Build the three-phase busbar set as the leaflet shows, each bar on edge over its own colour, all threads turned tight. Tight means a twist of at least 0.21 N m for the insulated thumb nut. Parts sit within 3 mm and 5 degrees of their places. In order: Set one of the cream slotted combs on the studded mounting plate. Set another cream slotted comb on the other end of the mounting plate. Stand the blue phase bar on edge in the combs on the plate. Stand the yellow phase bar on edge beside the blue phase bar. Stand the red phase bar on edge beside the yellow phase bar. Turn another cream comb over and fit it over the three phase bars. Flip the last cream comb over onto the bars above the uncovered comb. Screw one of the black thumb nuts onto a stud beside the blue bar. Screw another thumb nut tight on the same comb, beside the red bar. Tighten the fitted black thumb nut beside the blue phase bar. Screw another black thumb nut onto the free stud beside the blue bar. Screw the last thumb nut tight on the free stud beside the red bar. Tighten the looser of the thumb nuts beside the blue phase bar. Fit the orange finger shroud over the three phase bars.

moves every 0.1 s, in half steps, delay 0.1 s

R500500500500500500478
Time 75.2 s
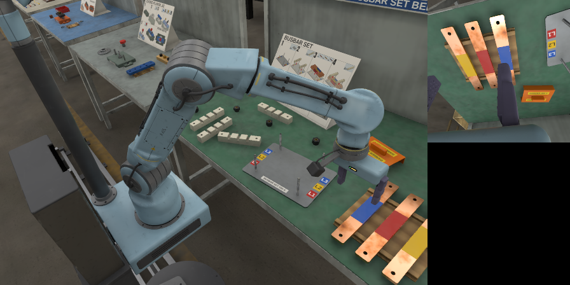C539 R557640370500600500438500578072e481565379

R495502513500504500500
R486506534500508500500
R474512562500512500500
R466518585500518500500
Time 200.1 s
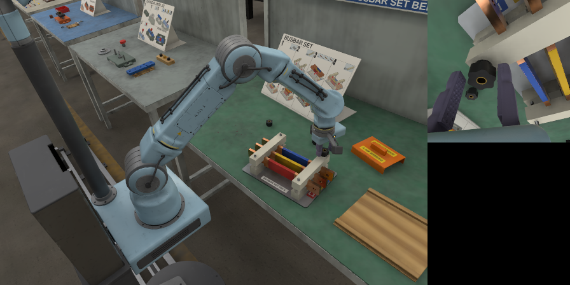C539 R567682439500600499419500441040e504582423

R512500494500422500460
R506500499500456500500
R502502500500484500500
hold
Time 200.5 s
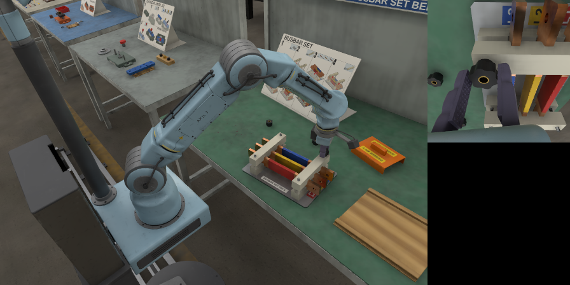C539 R569682439501600499447500415030e506583419

R500500500
hold
R498500500500506500500
R496500501500532500500
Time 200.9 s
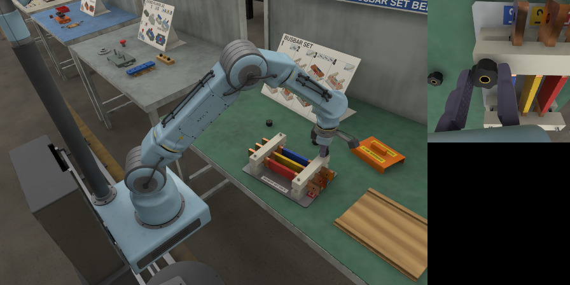C539 R569682439501600499446500416029e506583419

R493500505500560500500
R492500508500586500500e489498539
R493502511502604500500e487498548
R495502513500612500500
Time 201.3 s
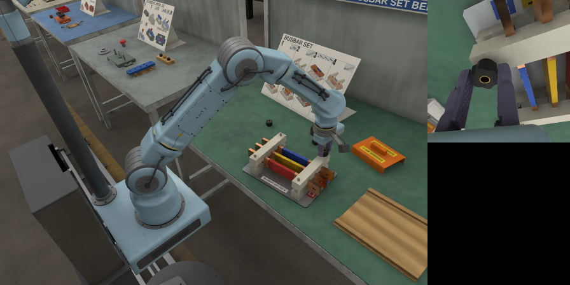C539 R568682440500600499413500451029e505582424

R497502512500612500500
R501502513500610500500
R503502513500610500500
R506502512500612500500
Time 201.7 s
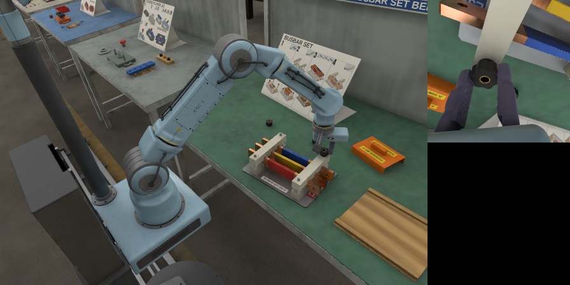C539 R568682443500600500409500542029e502584437

R508502510500612500500
R511502507500612500500
R513502505500612500500e497526551
R514502501500612500500
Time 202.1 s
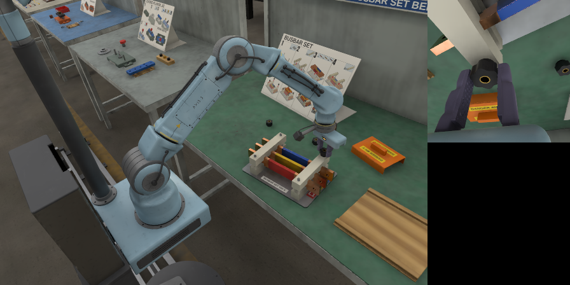C539 R569682445500600500460500592029e501586444

R515502499500612500500
R513502497500612500500
R512502492500610500500
R510502490500610500500
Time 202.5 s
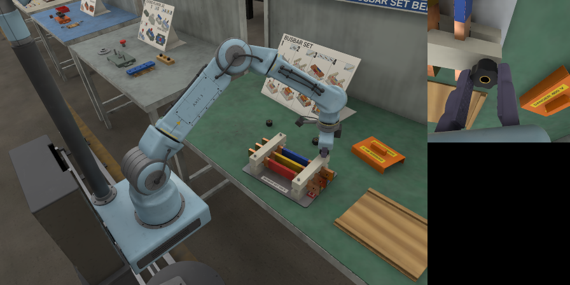C539 R572682445500600500541500591029e500593453

R509502488500612500500e502538537
R507502487500612500500e500540537
R503502486500610500500e501538533
R502502484500614500500
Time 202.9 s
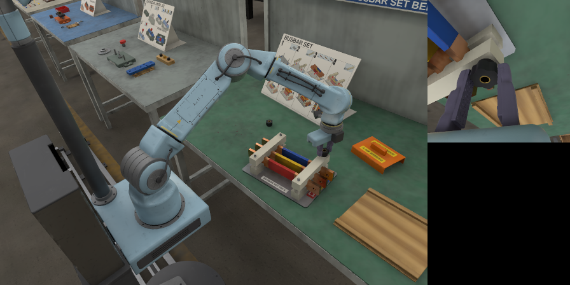C539 R574682443500600500595500531029e500600461

R499502485500612500500
R495502485500610500500
R493502486500612500500
R491502488500610500500e495544532
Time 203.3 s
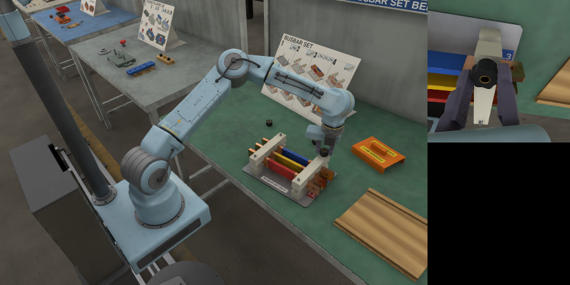C539 R574682440500600500581500441029e500610468

R488502491500610500500e494548534
R489502493500594500500
R491502496500574500500
R495502497500544500500
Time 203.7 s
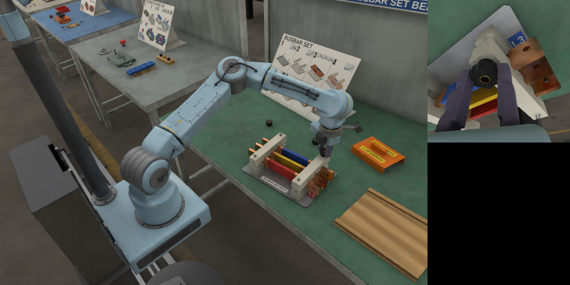C539 R572682439501600500524500403029e499618474

hold
hold
R500502500500500500513
hold
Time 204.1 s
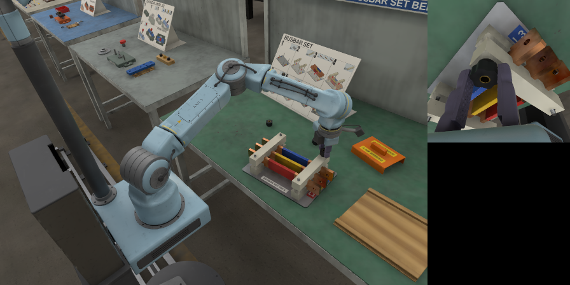C539 R572682439501600500517500401029e499619474

R500500498
hold
hold
hold
R498500498
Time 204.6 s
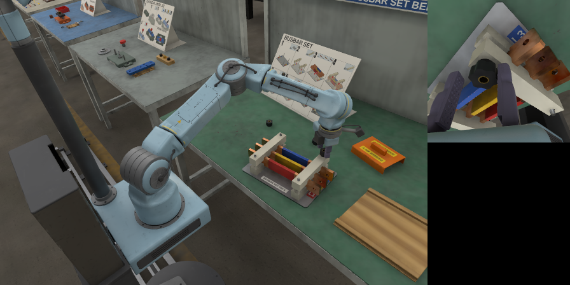C539 R572682438501600500517500401042e499619474

R499496496
R501478496500498500500
R502458500500492500506
R500458510500474500500
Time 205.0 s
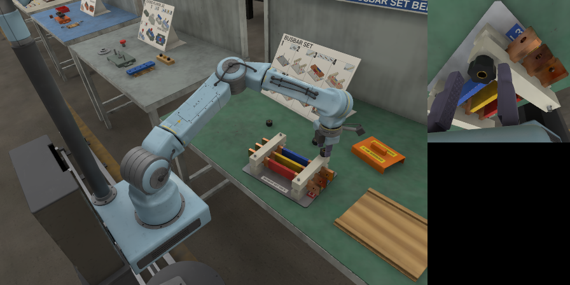C539 R572677438501600500519500402042e499615473

R499474520500452500500
R502490529498432500500
R503496533500416500500
R500498535500410500500e490472491
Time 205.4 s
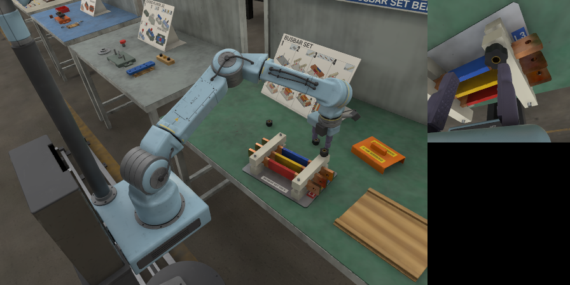C539 R572674444501600500563500422048e496607471

R501500533500412500500
R502500537500410500500
R502500535500410500500
R500504535498412500500
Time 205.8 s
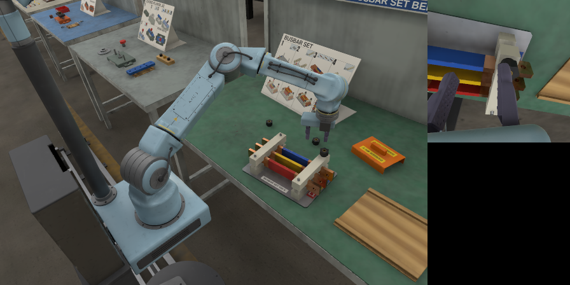C539 R572674450501600500596499471048e495603469

R500506535498410500500
R502508535500410502500
R502510535500410502500
R500514535500412500500e504492491
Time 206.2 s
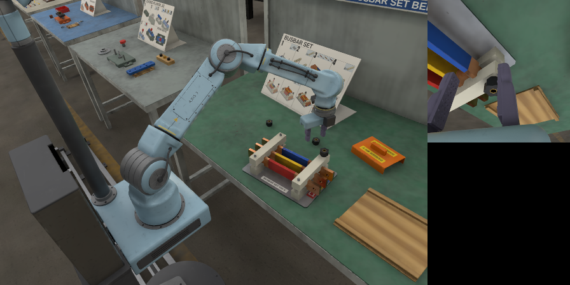C539 R572676459500600500589500545048e495598465

R500514537500412500500e504494493
R502514535500412500500e507496489
R502516535500408500500e509498488
R500520535500410500500
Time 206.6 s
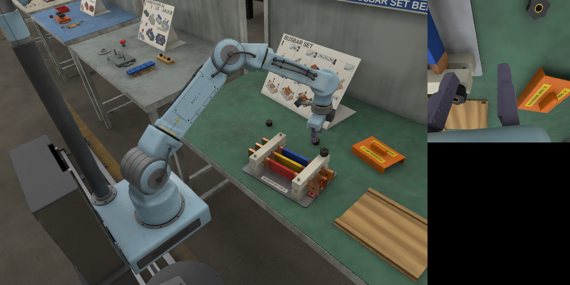C539 R572679465501600500550500587048e496597463

R500522535500410500500
R500528535500410500500
R500532537500408500500
R502532535500410500500
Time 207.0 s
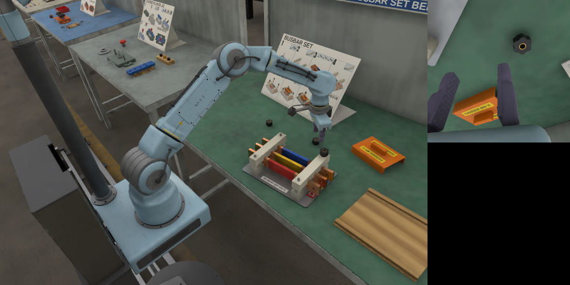C539 R572684473500600500484500599048e499598461

R502532535500412500500
R501530533500416500500
R499532531500422500500
R501532523500444498500
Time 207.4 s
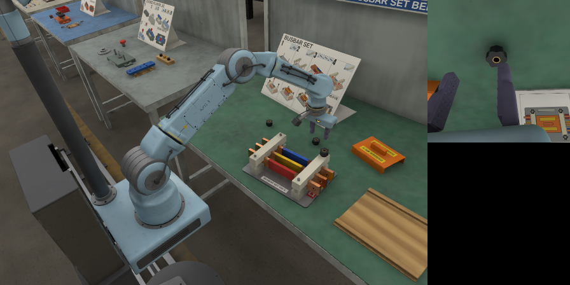C539 R572692481500600500422500563048e504603458

R501528513500466498500
R499518506500484500500
hold
R500500500
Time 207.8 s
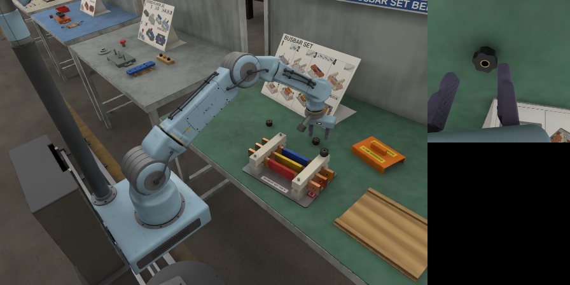C539 R572696483501600500413501550048e505605458

hold
R500502500
R500516502500502500500
R500530502
R502532500500502500500e504520509
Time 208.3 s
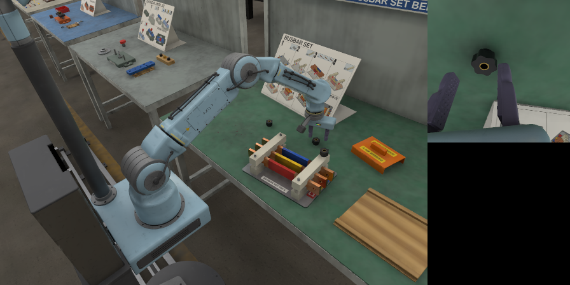C539 R572699483500600500414501551048e506607459

R502526498e505518507
R500514500e503510503
R500504498e502502500
hold
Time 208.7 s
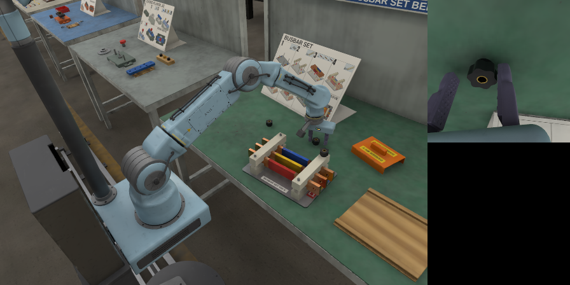C539 R572702483501600500414501551048e507609460

R500500500500500500460
R502502500500500500460
R502500498500500500460
R500500498500500500467
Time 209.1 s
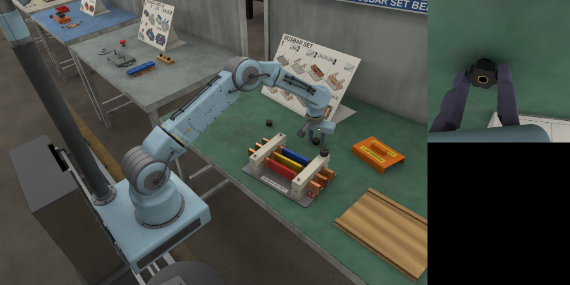C539 R572703483501600500414501551030e507609460

hold
hold
hold
hold
R499478496500496500500
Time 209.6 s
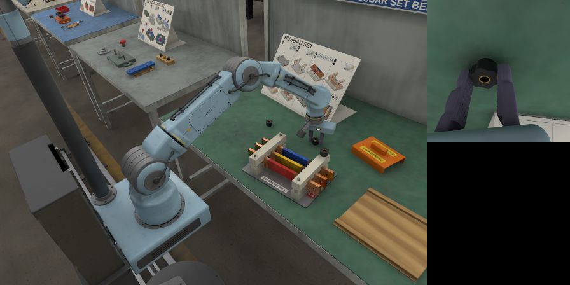C539 R572703483501600500414501551029e507609460

R495454487500488500500
R484436463500470500500
R473434440500450500500
R467432427500438500500
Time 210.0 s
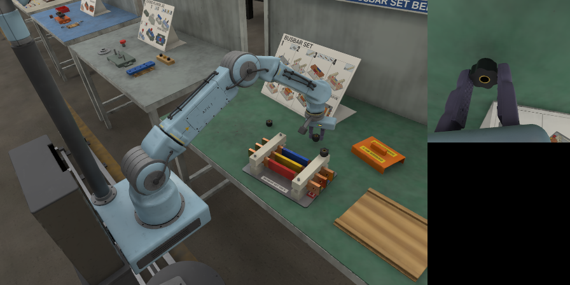C539 R570693478501600500407501537029e504597453

R466434423500434502500
R465438420500432502500
R463440418500430500500
R462450415500426500500
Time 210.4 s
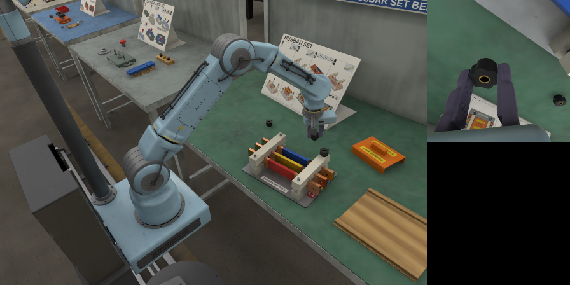C539 R564680462500600500400500494029e500584441

R461462411500422502500
R460478405500420502500e471458428
R459492402500418500500
R456504404500416500500
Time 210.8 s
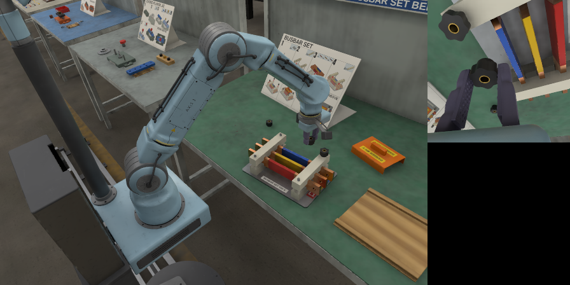C539 R556672443500600500420500440029e494572424

R459508402500416500500
R460510407500420502500
R462512415498428502500
R473518438500448500500
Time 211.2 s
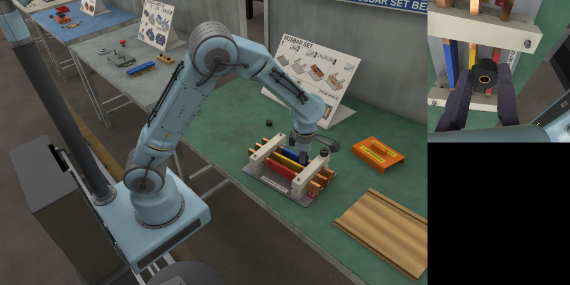C539 R546674419500600499476500403029e489566405

R485524466500470500500e507506461
R495518487500486500500
R499506496500496500500
hold
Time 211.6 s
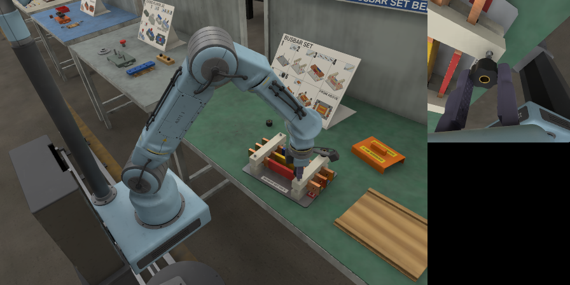C539 R543678412500600499497499400029e490567399

hold
R502508498
R502516498e512510491
R502520498e513512487
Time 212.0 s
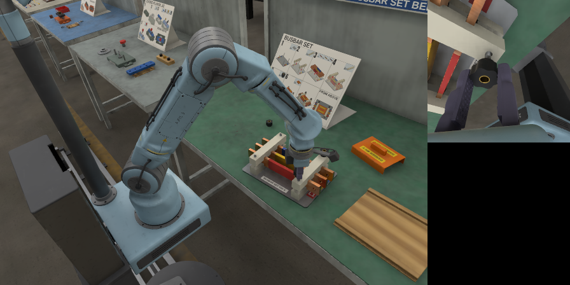C539 R543678412500600499497499400029e490567399

R500516498e510510490
R498510500e507506495
hold
hold
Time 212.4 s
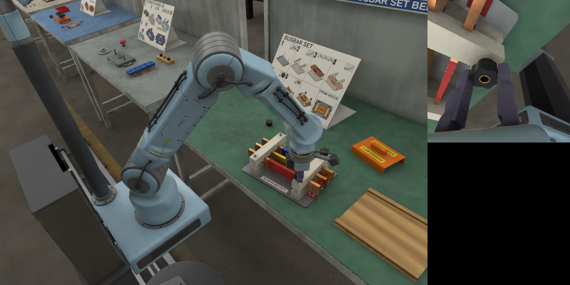C539 R544681412500600499496499400029e492569397

hold
R496502501500530500500e499502496
R491500502500562500500
R489500504500588500500
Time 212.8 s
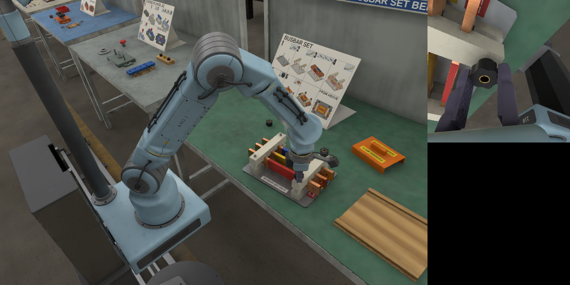C539 R543681412500600500482500402029e492569397

R488500506500602500500
R490500508500608500500
R491500510500610500500
R493500511500612500500
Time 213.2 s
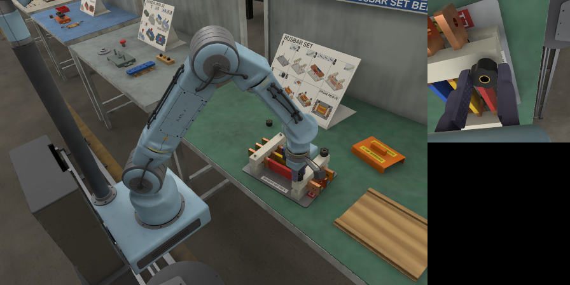C539 R541681414500600500413500450029e490567406

R495500511500610500500
R497500512500610500500
R501500513500608500500
R504500511500610500500
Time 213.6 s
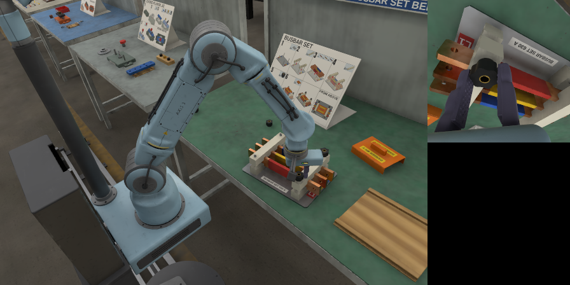C539 R540681417500600500404500529029e489567415

R506500510500610500500
R506500508500610500500
R509500506500612500500
R509500504500612500500
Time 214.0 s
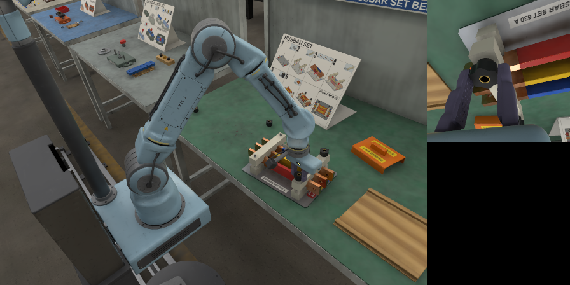C539 R542681419500600500457500590029e489569424

R510500500500610500500e504516554
R511500498500612500500e506518555
R509500496500610500500e505520548
R508500494500612502500e506522546
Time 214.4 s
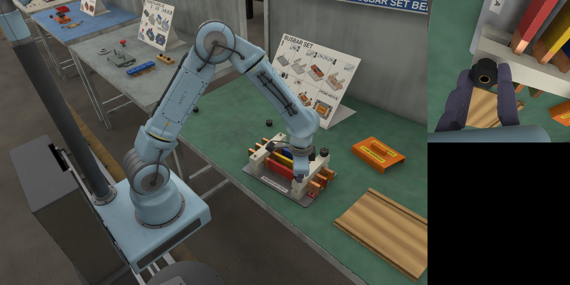C539 R545681419500600500536500593029e490572435

R506500491500610502500
R504500491500610500500
R503500488500610502500
R501500488500610502500
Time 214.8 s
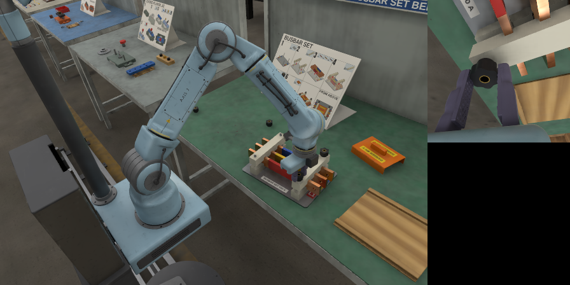C539 R547681417500600500593500536029e491578445

R499500487500610500500
R495500487500612500500
R492500488500610500500
R490500490500610500500
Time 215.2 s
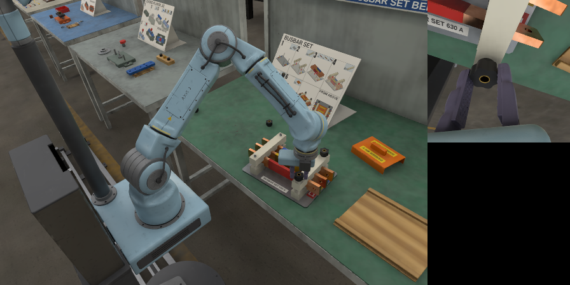C539 R547681415500600500594500465029e492583452

R490500491500610500500e505548550
R487500493500610500500e505552552
R487500495500606500500
R488500497500594500500
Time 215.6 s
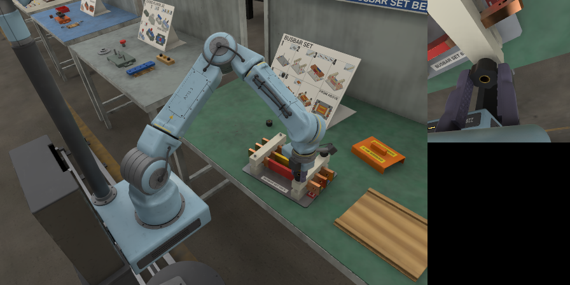C539 R545681413500600500530500405029e493595464

R490500500500576500500
R494500501500544500500
hold
hold
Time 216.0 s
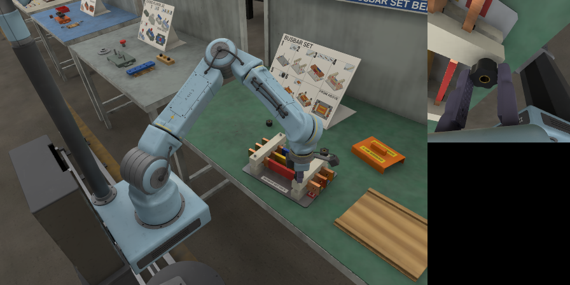C539 R544681412500600500494500400029e493599469

R500500500500500500511
hold
hold
R500500500
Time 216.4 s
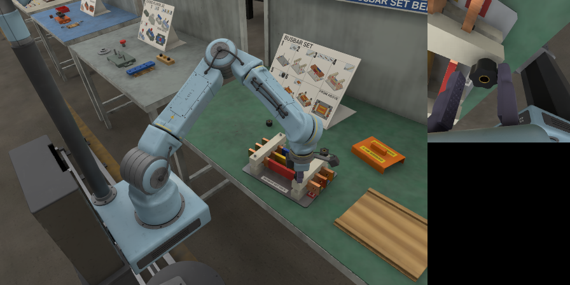C539 R544681412500600500494500400040e493600469

R500500500500494500500
R505500497500468500500
R511500496500436500500
R515500499500408500500
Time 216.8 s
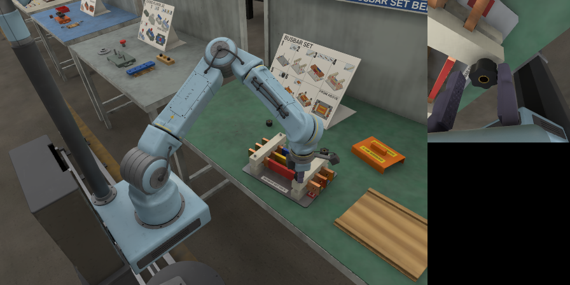C539 R544681412500600500511500401040e493598467

R516500504500394500500
R514500509500386500500
R511500513500384502500
R509498514500384502500
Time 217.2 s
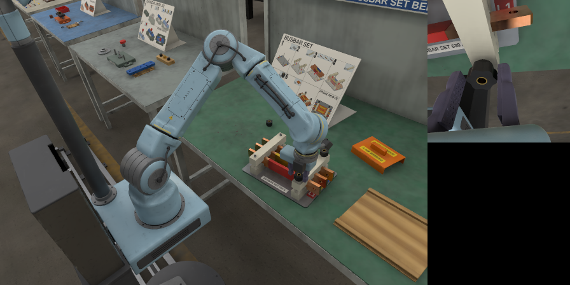C539 R547682413500600500579500439040e493589458

R507500516502384500500
R502500517502382500500
R498500518500384500500
R494500517500384500500e490472463
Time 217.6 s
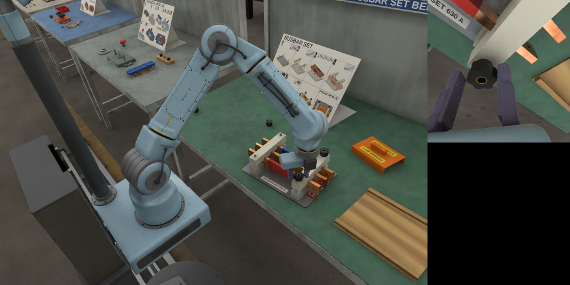C539 R548682417500600500597500522040e492580447

R491500514500384500500
R487500513500382500500
R484498509500382500500
R482498506500384500500
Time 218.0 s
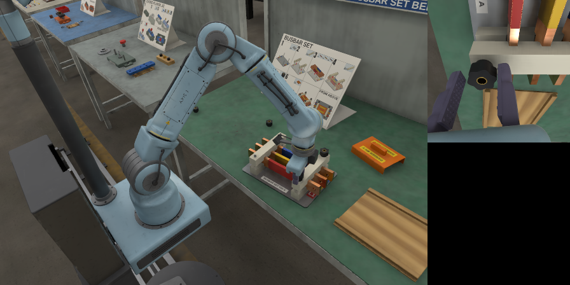C539 R546682420500600500545500589040e491574438

R483500502500386500500
R482500498500384500500
R483500494500384500500
R486500491500382500500
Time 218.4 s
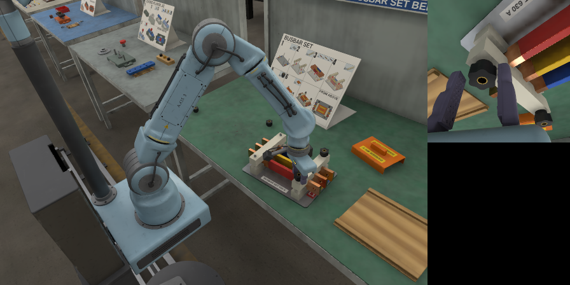C539 R542682419500600500451500587040e489568424

R488500489500382500500
R489500485500384500500
R491500484500384500500
R498500481500382500500e502498457
